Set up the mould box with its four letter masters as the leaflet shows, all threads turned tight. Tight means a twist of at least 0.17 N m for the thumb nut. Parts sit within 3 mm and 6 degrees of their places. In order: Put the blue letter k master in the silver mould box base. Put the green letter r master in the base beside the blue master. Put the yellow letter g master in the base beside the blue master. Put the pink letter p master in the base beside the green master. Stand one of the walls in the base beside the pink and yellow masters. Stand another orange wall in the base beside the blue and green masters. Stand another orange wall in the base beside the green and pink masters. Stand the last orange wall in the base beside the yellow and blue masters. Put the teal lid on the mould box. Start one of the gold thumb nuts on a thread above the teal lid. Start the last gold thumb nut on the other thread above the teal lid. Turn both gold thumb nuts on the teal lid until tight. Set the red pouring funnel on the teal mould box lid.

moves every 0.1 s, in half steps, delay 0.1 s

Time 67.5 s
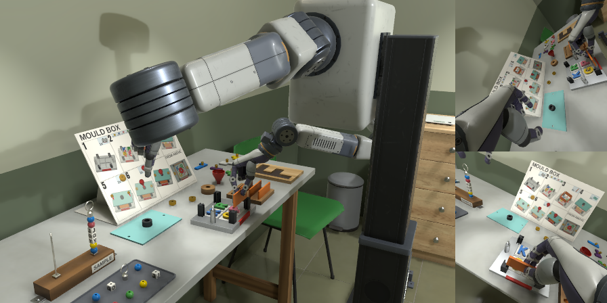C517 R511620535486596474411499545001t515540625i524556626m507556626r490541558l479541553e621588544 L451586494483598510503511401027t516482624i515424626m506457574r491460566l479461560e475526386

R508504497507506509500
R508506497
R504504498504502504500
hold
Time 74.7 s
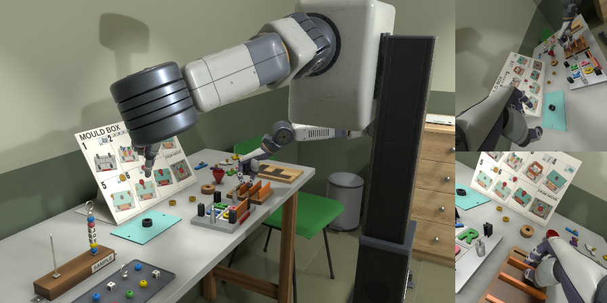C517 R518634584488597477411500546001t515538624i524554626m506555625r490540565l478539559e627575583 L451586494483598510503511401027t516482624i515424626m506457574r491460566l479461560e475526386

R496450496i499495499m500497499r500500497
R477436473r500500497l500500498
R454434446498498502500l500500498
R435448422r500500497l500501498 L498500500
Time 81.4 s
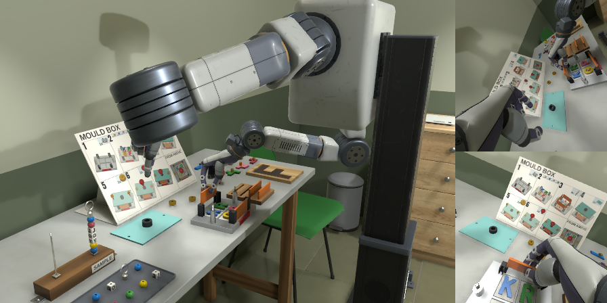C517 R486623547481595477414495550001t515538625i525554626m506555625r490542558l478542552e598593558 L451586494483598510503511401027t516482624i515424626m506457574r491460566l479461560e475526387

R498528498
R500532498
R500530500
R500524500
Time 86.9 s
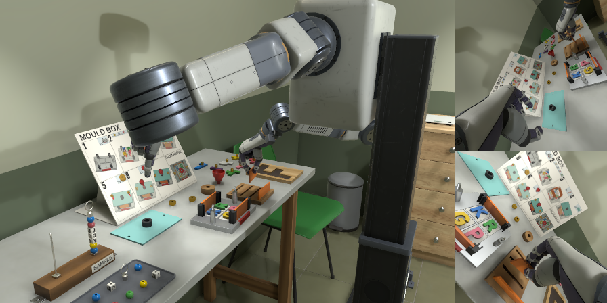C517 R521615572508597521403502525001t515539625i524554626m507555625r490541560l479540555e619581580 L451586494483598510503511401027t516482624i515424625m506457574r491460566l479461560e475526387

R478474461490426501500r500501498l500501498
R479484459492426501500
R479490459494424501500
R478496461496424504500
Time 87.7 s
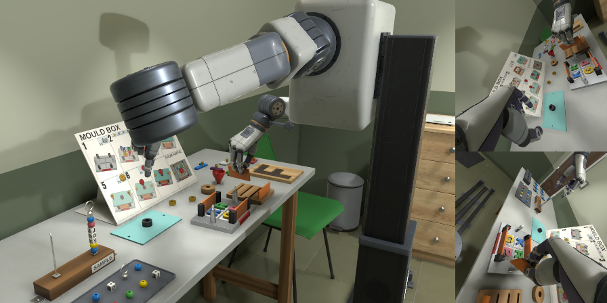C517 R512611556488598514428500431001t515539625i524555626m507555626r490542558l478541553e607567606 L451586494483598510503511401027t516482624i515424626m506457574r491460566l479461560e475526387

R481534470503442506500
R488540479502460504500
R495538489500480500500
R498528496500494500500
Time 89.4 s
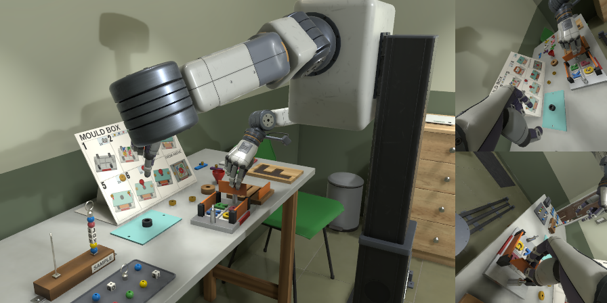C517 R508621551475597508455496411001t515539625i524555626m507555626r490542558l478541553e600566608 L451586494483598510503511401027t516482624i515424626m506457574r491460566l479461560e475526387

R498504500500500502500
R498506500
hold
R498502500
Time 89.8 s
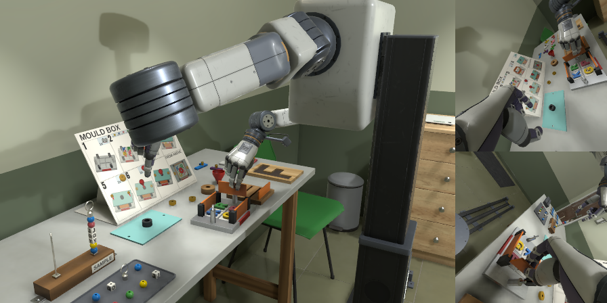C517 R508622551475596508455496411001t515539625i524555626m507555626r490542558l478541553e600567607 L451586494483598510503511401027t516482624i515424626m506457574r491460566l479461560e475526387

R498502500
R500506500
R502508500502500502500
hold
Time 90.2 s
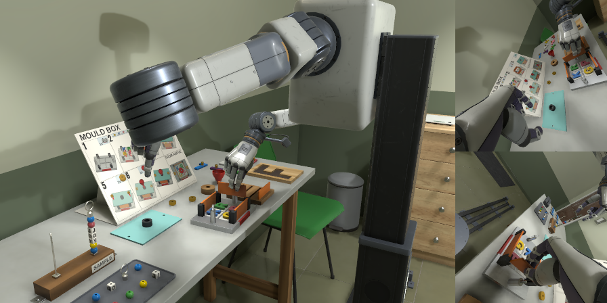C517 R508623551475596508455496411001t515539625i524555626m507555626r490542558l478541553e601567607 L451586494483598510503511401027t516482624i515424626m506457574r491460566l479461560e475526387

hold
hold
R502508500502502502500t502509497i499496499m499494497
R502518498504502504500
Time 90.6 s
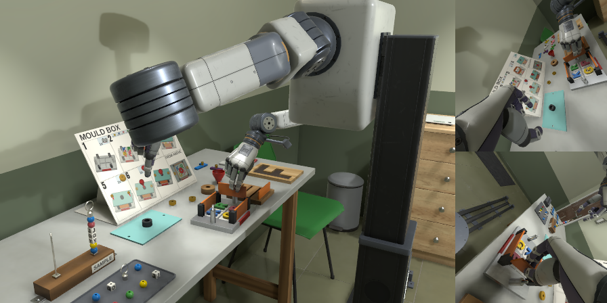C517 R508623551474596509455496411001t515539625i524555626m507555626r490542558l478541553e601567607 L451586494483598510503511401027t516482624i515424626m506457574r491460566l479461560e475526387

R502530498
R500532498
R500530500
R500524500
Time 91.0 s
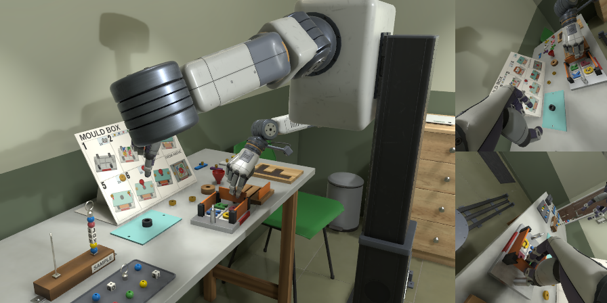C517 R509628551472595510455496411001t515539625i524555626m506555625r490542558l478541553e602568605 L451586494483598510503511401027t516482624i515424626m506457574r491460566l479461560e475526387

R500518500
R500510500
hold
hold
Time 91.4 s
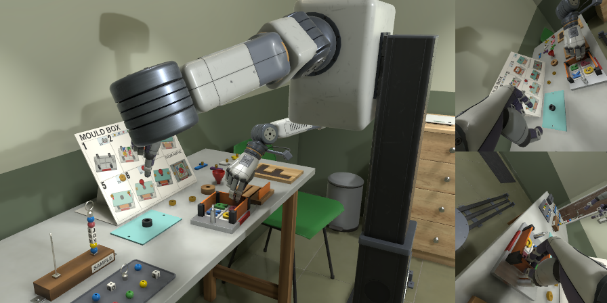C517 R508631551472595510455496411001t515539625i524555626m506555625r490542558l478541553e602569604 L451586494483598510503511401027t516482624i515424626m506457574r491460566l479461560e475526387

Rt501507498i500497499m500496498
R500500502t500502500i500499500m500499500
R500496500t500499500i500501500m500501500
R500492500t500497500i500503500m500503500
R500478500t500495500i500505500m500505500
R502464502500504500500t500493499i500508499m500507499r500498503l500500502
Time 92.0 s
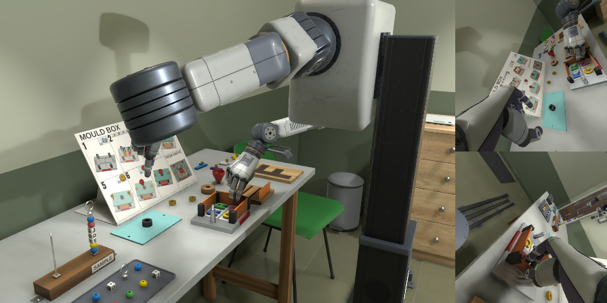C517 R509630551472595510454496411005t515537625i524557626m506557626r490542558l478541553e602569605 L451586494483598510503511401027t516482624i515424626m506457574r491460566l479461560e475526387

R509456509498522496500t500495500i500505500m500504500r500497504
R518462516499544492500t500498500r500499506l500499505e543510479
R526472523501562490500e555522460
R527484523503568490500r500501503l501499504e555530446
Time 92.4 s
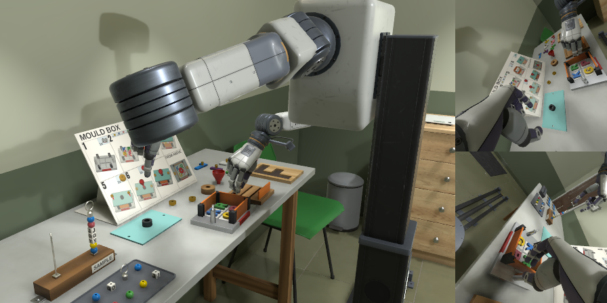C517 R511623553478596515438498421016t515531625i524563626m506562626r490540563l478540556e606569604 L451586494483598510503511401027t516482624i515424626m506457574r491460566l479461560e475526387

R527490525505570491500r500500502e550534435
R525496525507568493500r500500502
R525498525511568493500
R527502525513570495500r500500501
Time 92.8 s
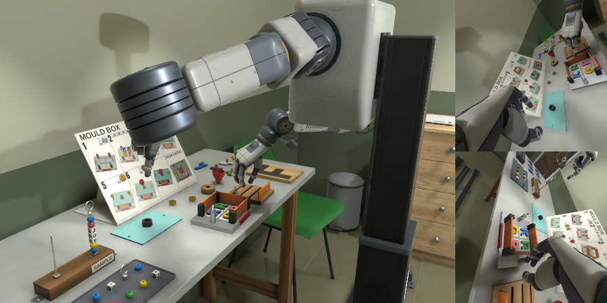C517 R517621558493597524410504457016t515531625i524563626m506562626r490541566l479539559e616575593 L451586494483598510503511401027t516482624i515424626m506457574r491460566l479461560e475526386

R527504523516568498500
R529506524518568500500
R527510523522566501500
R526514523524564501500
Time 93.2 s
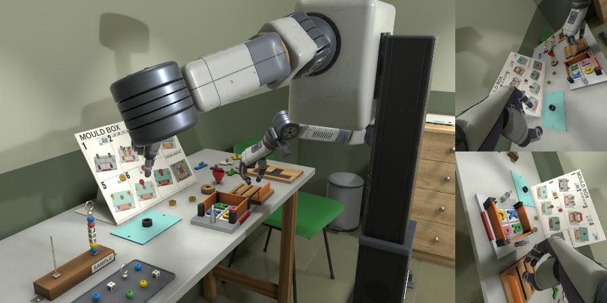C517 R523622564508594534400507503016t515531625i524563626m506562626r490540566l479539559e621582575 L451586494483598510503511401027t516482624i515424626m506457574r491460566l479461560e475526387

R524518521524558503500
R520522518522548503500
R515526512518536502500
R509526507512522501500
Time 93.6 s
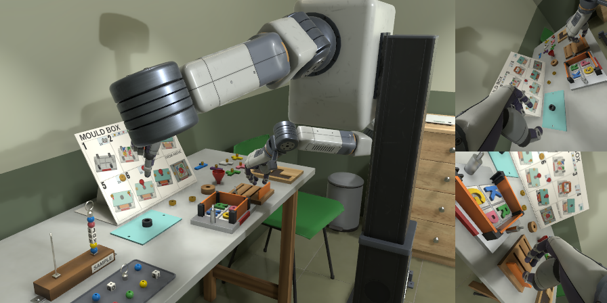C517 R528625568521588542409502540016t515531625i524563626m506562626r490540566l479539559e622587557 L451586494483598510503511401027t516482624i515424626m506457574r491460566l479461560e475526387

R504518502506510501500
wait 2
R500500500500500500500
hold
R500508500
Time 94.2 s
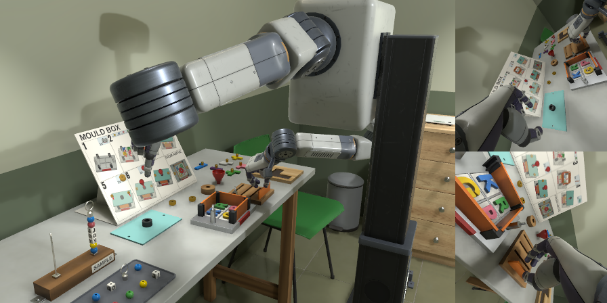C517 R529628569523587544412500547016t515531625i524563626m506562626r490540566l479539559e621587553 L451586494483598510503511401027t516482624i515424626m506457574r491460566l479461560e475526387

R500522500e499500506
R500532502e499500506
R500532502500502500500e498500504
R502522502
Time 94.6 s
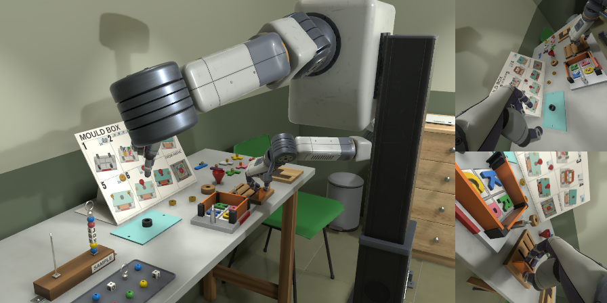C517 R529632569524587544412500547016t515531625i524563626m506562626r490540566l479539559e621587553 L451586494483598510503511401027t516482624i515424626m506457574r491460566l479461560e475526387

R500512500
hold
R500500500
hold
Rt500507500i500493500m500495500
hold
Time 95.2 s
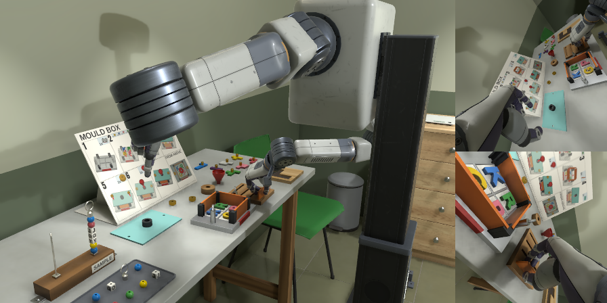C517 R529634569524587544412500548015t515532625i524562626m506562626r490540566l479539559e621587553 L451586494483598510503511401027t516482624i515424626m506457574r491460566l479461560e475526387

Rt500507499i500492499m500494499
Rt500507499i500493499m500494499
R500494500t500503500m500495500
R500466500t500503499i499498499m500500499
